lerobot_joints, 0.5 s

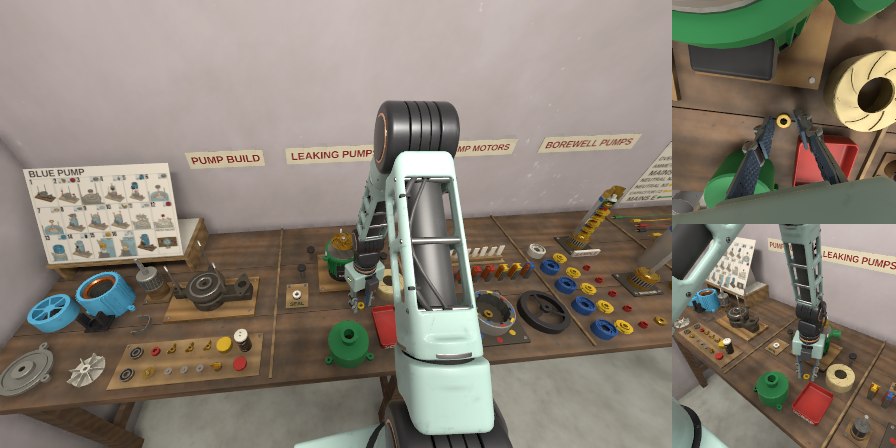R joints 9 48 3 114 -8 18 -17, 457 -50 22, 0 0 -100, 29 -96 0, 37. Torso joints 435. Base. Camera 2 119 779, 73 -14 -66, -19 -98 0
{"j1.pos": 9.0, "j2.pos": 48.2, "j3.pos": 2.9, "j4.pos": 114.1, "j5.pos": -7.6, "j6.pos": 18.1, "j7.pos": -16.8, "grip.pos": 27, "t1.pos": 435.1, "forward.pos": 0.0, "left.pos": 0.0, "turn_left.pos": 0.0}

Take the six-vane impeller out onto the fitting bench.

{"j1.pos": 8.9, "j2.pos": 39.4, "j3.pos": 3.2, "j4.pos": 115.3, "j5.pos": -5.2, "j6.pos": 25.5, "j7.pos": -14.2, "grip.pos": 56, "t1.pos": 435.1, "forward.pos": -0.1, "left.pos": 0.0, "turn_left.pos": 0.0}
